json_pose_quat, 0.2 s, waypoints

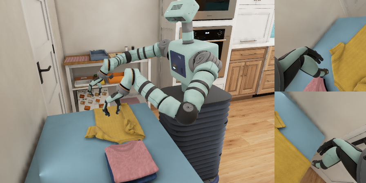R 602 -128 121, 0 0 -100, 100 3 0, 28, tips 13 19 104, 18 60 105, 3 60 105. L 541 190 147, 0 0 -100, -100 2 0, 29, tips 13 -19 105, 18 -60 105, 3 -60 105. Base. Camera 633 992 588, -24 -89 -39, -96 27 -2
{"right": {"position": [0.602, -0.128, 0.121], "rotation": [0.001, -0.695, -0.719, 0.001], "gripper": 0.028, "thumb": [0.013, 0.019, 0.104], "index": [0.018, 0.060, 0.105], "middle": [0.003, 0.060, 0.105]}, "left": {"position": [0.541, 0.190, 0.147], "rotation": [0.002, -0.701, 0.713, 0.001], "gripper": 0.029, "thumb": [0.013, -0.019, 0.105], "index": [0.018, -0.060, 0.105], "middle": [0.003, -0.060, 0.105]}, "base": [0.000, 0.000, 0.000]}

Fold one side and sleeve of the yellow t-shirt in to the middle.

{"right": {"position": [0.601, -0.128, 0.121], "thumb": [0.013, 0.018, 0.104], "index": [0.018, 0.060, 0.106], "middle": [0.003, 0.060, 0.106]}, "left": {"position": [0.519, 0.176, 0.138], "rotation": [0.005, -0.701, 0.713, -0.005], "thumb": [0.013, -0.018, 0.104]}}
